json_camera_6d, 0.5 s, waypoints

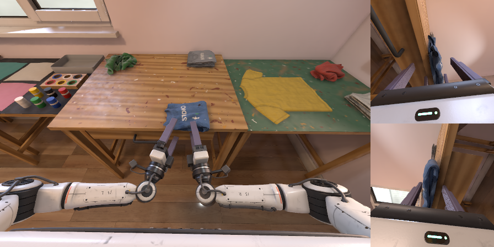R 34 28 588, -13 -76 63, 1 64 77, 67. L -46 32 589, 32 -73 60, 0 -64 -77, 120. Base. Camera 1303, 0 -63 -77
{"right": {"position": [0.034, 0.028, 0.588], "rotation": [0.992, -0.103, 0.079, 0.005, 0.636, 0.772], "gripper": 0.067}, "left": {"position": [-0.046, 0.032, 0.589], "rotation": [-0.948, -0.242, 0.205, -0.003, -0.638, -0.770], "gripper": 0.120}, "base": [0.000, 0.000, 0.000]}

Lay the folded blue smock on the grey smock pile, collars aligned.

{"right": {"position": [0.034, 0.028, 0.588], "rotation": [0.992, -0.103, 0.078, 0.005, 0.636, 0.771], "gripper": 0.051}, "left": {"position": [-0.046, 0.032, 0.589], "rotation": [-0.948, -0.242, 0.205, -0.003, -0.638, -0.770], "gripper": 0.120}, "base": [0.000, 0.000, 0.000]}
